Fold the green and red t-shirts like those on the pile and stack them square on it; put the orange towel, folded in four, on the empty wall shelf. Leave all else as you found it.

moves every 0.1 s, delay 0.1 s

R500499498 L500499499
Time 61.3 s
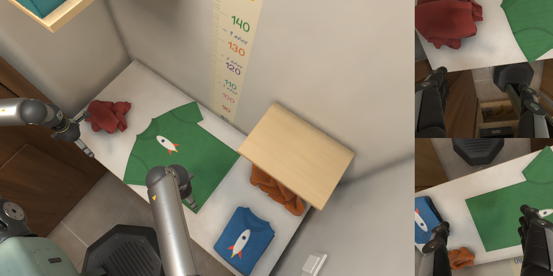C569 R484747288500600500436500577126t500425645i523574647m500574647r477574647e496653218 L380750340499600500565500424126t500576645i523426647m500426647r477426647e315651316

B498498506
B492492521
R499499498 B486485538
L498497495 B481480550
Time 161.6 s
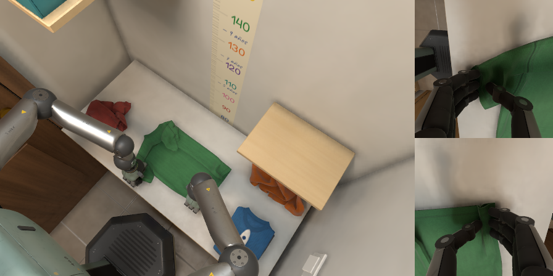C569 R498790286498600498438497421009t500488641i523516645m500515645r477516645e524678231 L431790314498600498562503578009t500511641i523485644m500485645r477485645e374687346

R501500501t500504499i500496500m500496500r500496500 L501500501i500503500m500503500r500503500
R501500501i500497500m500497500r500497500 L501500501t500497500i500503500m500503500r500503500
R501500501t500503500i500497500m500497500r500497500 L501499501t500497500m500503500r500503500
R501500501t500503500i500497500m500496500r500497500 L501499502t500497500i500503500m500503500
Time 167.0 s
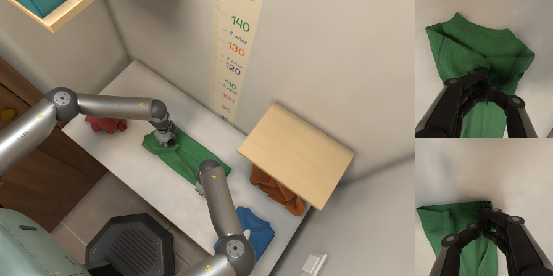C569 R508786299502600501438502421000t500494643i523504645m500512648r477505645e522676237 L463784354501600502562498579000t500503643i523497645m500488648r477498645e398676340

R501500502502500499500t500490502i500508501m500502499r500507502 L501499501t500511502i500492501m500499499r500492501
R501499501502500498500t500495501i500503501m500501500r500502501 L501500501502500499500t500505501i500497501m500499500r500497501
R501499501503500498500t500494500i500505500m500504500r500505500 L501500501502500498500t500506501i500495501m500496500r500494501
R501500502503500498500t500498500i500501500m500502500r500502500 L500499501502500498500t500502500i500497500m500498500r500497500
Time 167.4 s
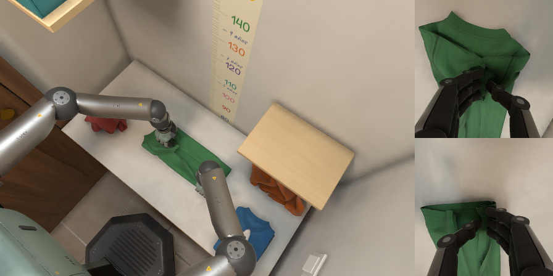C569 R509786300504600504439506421008t500486645i523512647m500512647r477512647e522676236 L464784356503600505562494578006t500513645i523490646m500489646r477490646e397676340

R501500502502500498500t500496500i500504500m500505500r500505500 L500499502502500498500t500505500i500494500m500495500r500495500
R501500502502500498500t500498500i500502500m500502500r500502500 L501499501502500498500t500502500i500498500m500499500r500499500
Rt500495500i500505500m500505500r500505500 L501500501502500498500t500504500i500496500m500496500r500496500
R501500501502500499500t500498500i500502500m500501500r500502500 L500499502502500498500t500502500i500498500m500499500r500498500
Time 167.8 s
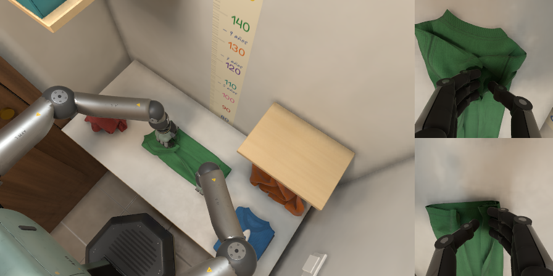C569 R510786301506600508439510422015t500483645i523516647m500516647r477516646e523676235 L464784356506600508562490578014t500516645i523485646m500485646r477486646e396676341

R501499502503500498500t500496500i500504500m500504500r500504500 L500499502502500499500t500505500i500495500m500495500r500495500
R501499502t500493500i500507500m500506500r500507500e499498501 L501499502503500499500t500508500i500492500m500493500r500492500
R504500505502500498500t500490500i500510500m500510500r500510500e498497503 L503500503503500498500t500510500i500490500m500490500r500490500
R506500509504500497500 L505501506503500497500t500509500i500491500m500491500r500491500
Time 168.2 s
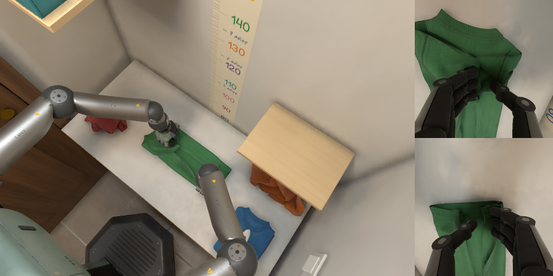C569 R511786302508599510439513422026t500477645i523521647m500521647r477521646e523676234 L465784358508599511561486578025t500522645i523479646m500479647r477479646e395676341

R509500512505500496500 L507501510504500497500
R512500515506500495500 L509500512505500496500
R511500514506500495500 L509500512505500496500
R508500512507500495500 L507500510505500495500
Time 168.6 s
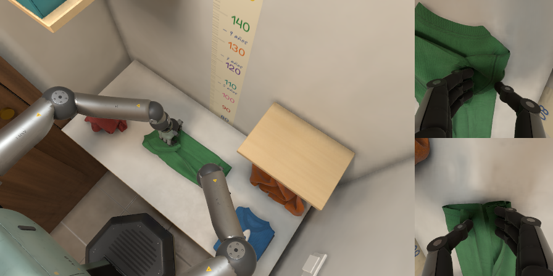C569 R516787308514597518440523423039t500471645i523528647m500528647r477528647e522676235 L469785363513598517561478577039t500529645i523472646m500472647r477472647e396676341

R506500508507500495500 L505499507505500495500
R503500503506500495500 L503499505505500496500
R500497501504500497500 L502496503
R499494501503500498500i500501500 L500492502502500499500
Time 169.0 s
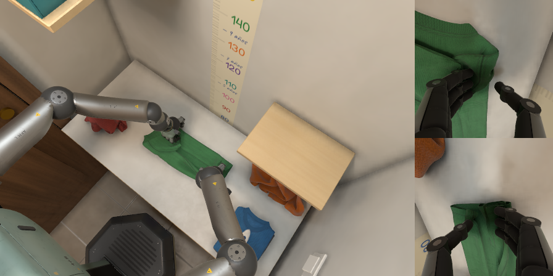C569 R518787312521594526442534426039t500471645i523527646m500528647r477528646e523677234 L472785366519595524559469575040t500529645i523472646m500472647r477472647e394677341

R498489501503500498500m500501500 L500487502
R497484501502500498500 L498483502501500499500
R496479501502500498500 L497479502
R495478501502500499500 L497478501501500499500
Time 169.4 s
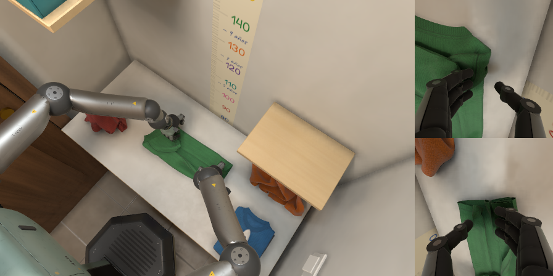C569 R518781313524593530443538427040t500471645i523528646m500528647r477528646e524675232 L472779367520595526559467574040t500529645i523472646m500472647r477472647e392674343

R496481501502500499500 L498480501501500499500
R498486501 L497486501
R499492500 L499491500
hold
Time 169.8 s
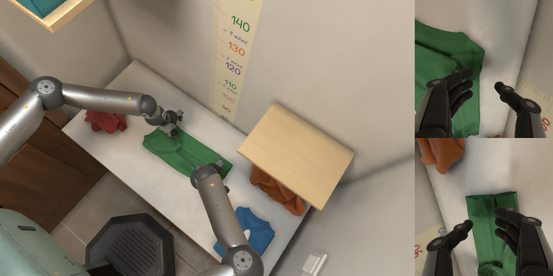C569 R517774313525592532444540428040t500471645i523528646m500528647r477528646e526671231 L471772368521594527558466574040t500529645i523472646m500472647r477472647e390670345

hold
hold
R497499501 L497499501500496500500m500501500
R494499503 L494499502499493500500t500499500i500501500r500501500
R491499505499500500500 L492500503498489500500t500497500
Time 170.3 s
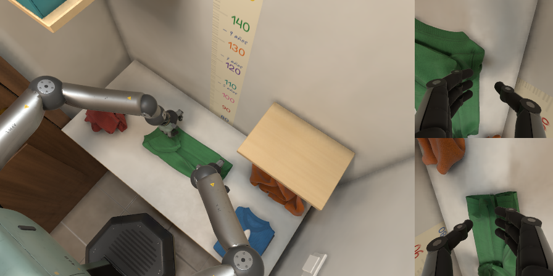C569 R516774313524592532444540428040t500471645i523528646m500528647r477528646e525671231 L471771368520594527557466575040t500529645i523472646m500472647r477472647e390669345

R490499506 L491500504498486499500t500499500m500501500
R489499507499500501500 L491500504498485499500t500498500m500501500r500501500e505502498
R489499507 L491500505497484500500t500495499i500503500m500504500r500503500
R489499508 L491499504497484500500t500499500m500502500r500502500
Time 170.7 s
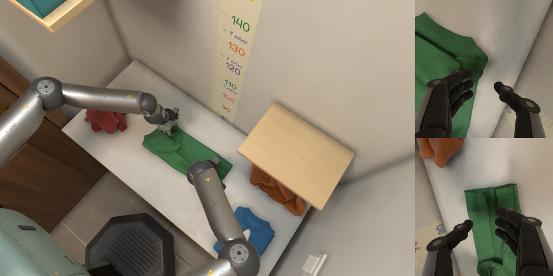C569 R513774316524592530443539427040t500471645i523528646m500528647r477528646e523671235 L467772370516595528541468586037t500528645i523473646m500473647r477473647e389670345

R489499507499500500500 L491500503498484500500t500497500i500501500
R488499507499500501500 L491500504498484500500t500500501i500501500m500501500r500501500
R489499507499500501500e492499513 L492501503497485500500t500499500
R489500507 L492501502497485500500t500494498i500503499m500504499r500503499
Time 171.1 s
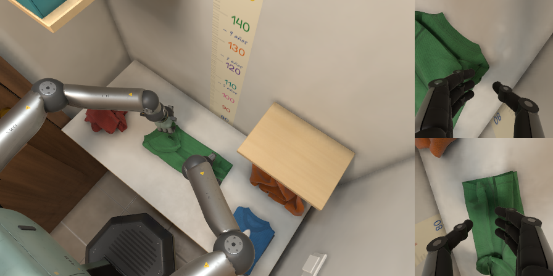C569 R508774320523593529443537427040t500471645i523528646m500528647r477528646e521672240 L464772372509596527518472594032t500525645i523475646m500475647r477475646e390672344

R489499507499500500500 L492501502498484500500t500498500i500502500m500503500r500503500
R489499507499500501500 L492501503498484500500t500498500i500501500m500501500r500501500
R490499507 L492500502498485500500t500496499i500502500m500502500r500502500
R489499507499500501500 L492501501497485500500t500500501i500502500m500501500r500502500
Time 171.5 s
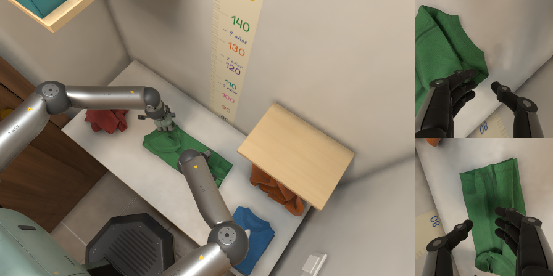C569 R504774323522593528443536426040t500471645i523528646m500528647r477528646e517672245 L460773374503597525495476597027t500523644i523477646m500478646r477477646e392674344

R489499507 L493502501497485500500t500499500i500500501r500501500
R489499507 L493502501498484500500t500495499i500502500m500503500r500502500
R489500507 L493502501499484501500t500499500i500502500m500502500
R489501507500500500500 L493503500500485501500t500499500i500501500m500501500r500501500
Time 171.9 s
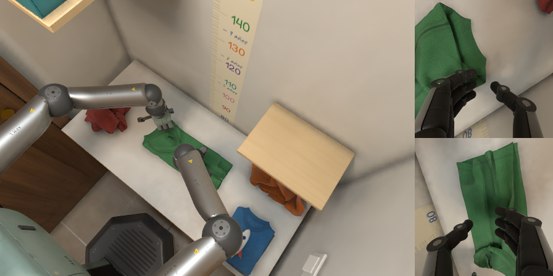C569 R499774327521594527442534426040t500471645i523528646m500528647r477528646e514673249 L457774374498598521472479594024t500521644i523478647m500479646r477479646e393676342

R490503508 L494505500500484501500t500496499i500503499m500502499r500502499
R490505508 L493507500500484502500t500500501i500502500m500501500r500502500
R489506508 L494507499501484502500t500499500i500501500r500500501
R489507508 L494508498501484501500t500496499i500502500m500502500r500502500
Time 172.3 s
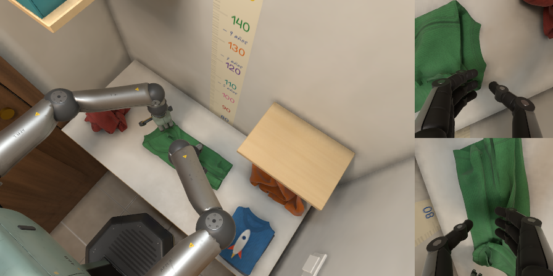C569 R495776331521594527442534426040t500471645i523528646m500528647r477528646e510674253 L454777375491598519451479585019t500518644i523481646m500481646r477481646e397679340

R489508508 L493509498501485501500t500499501m500501501r500501501
R490509508 L493510499500485501500t500501500i500499500m500499500r500501500
R490508508500500500500 L494510498500485501500t500497500i500501500m500501500r500502500
R492507506 L495508498500488501500t500500501i500502500m500502500r500503500
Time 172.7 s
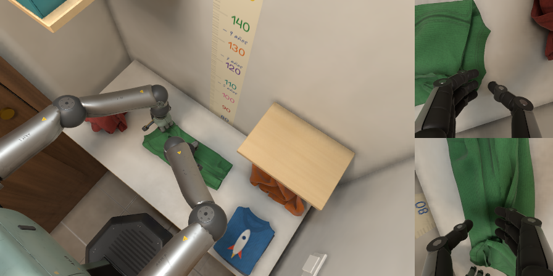C569 R490780335521594527442534426040t500471645i523528646m500528647r477528646e505678257 L452781375485597517433477570017t500517644i523482646m500482646r477482647e401682336

R494505504 L496505498501491501500t500498500i500501500m500501500r500501500
R497502501 L497502498501495501500t500494498i500503499m500504499r500504499
Lt500501500i500501500m500501500r500501500
L499499498
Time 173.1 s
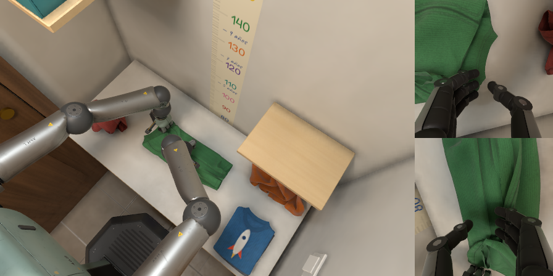C569 R488783337521594527442534426040t500471645i523528646m500528647r477528646e502679259 L451784375481597515424476560014t500515644i523483646m500484646r477484646e405685332

Li500501501
hold
hold
hold
L498498498
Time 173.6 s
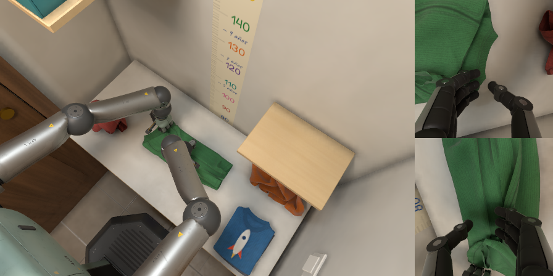C569 R488783337521594527442534426040t500471645i523528646m500528647r477528646e502680259 L451784375481597515424475560015t500517645i523485647m500484646r477485647e406685332

R500498499 L497498497
hold
R500499499
hold
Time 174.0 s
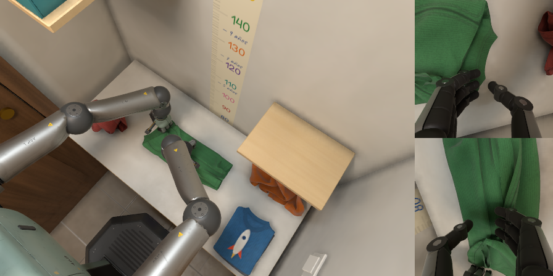C569 R488782337521594527442534426040t500471645i523528646m500528647r477528646e502679259 L450784374481597515424475560015t500517645i523485647m500484646r477485647e405685332

hold
R500503499 L498502499
R499506499 L498506499
R499507499 L498507499
R500507498 L497506499
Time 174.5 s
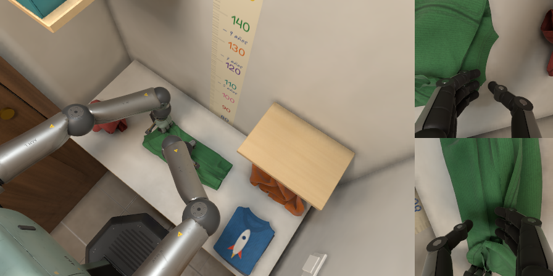C569 R488784337521594527442534426040t500471645i523528646m500528647r477528646e501680259 L450786374481597515424476560015t500517645i523485647m500484646r477485647e406686331

R500508498 L497506499
R499507499 L497506499
R500504499 L497504498
R500501499 L497501498
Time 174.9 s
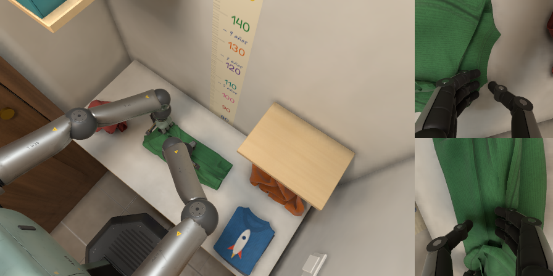C569 R488788337521594527442534426040t500471645i523528646m500528647r477528646e500682259 L450789375481597515424476560014t500517645i523485647m500485646r477485646e408688329

hold
Li500499500m500499501
Rm500499500 Lr500499501
L496500499r500498501
L493500502
L489501504m500498501
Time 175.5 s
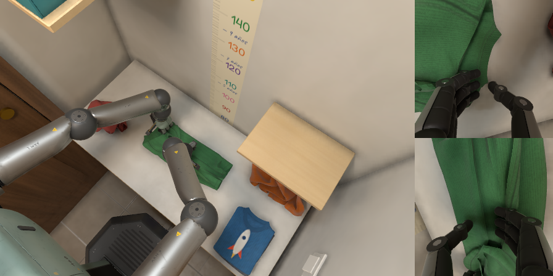C569 R488788337521594527442534426039t500471645i523528646m500528646r477528646e500683259 L450789375481597515424476560014t500517645i523485646m500485646r477485646e407688329

Ri500500501 L488501505r500498501
Rm500501500 L488501505m500498502
L488501505
L488501505r500498501
